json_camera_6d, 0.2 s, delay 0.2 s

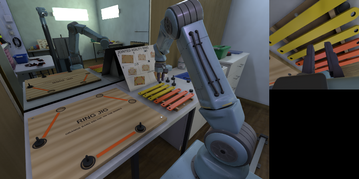R 161 -65 811, 3 90 44, 93 -18 32, 19. Base. Camera 399, -3 -90 -44
{"arm": {"position": [0.161, -0.065, 0.811], "rotation": [-0.362, -0.398, 0.843, 0.932, -0.179, 0.315], "gripper": 0.019}, "base": [0.000, 0.000, 0.000]}

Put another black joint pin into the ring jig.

{"arm": {"position": [0.239, -0.089, 0.872], "rotation": [-0.349, -0.405, 0.845, 0.937, -0.180, 0.301], "gripper": 0.019}, "base": [0.000, 0.000, 0.000]}
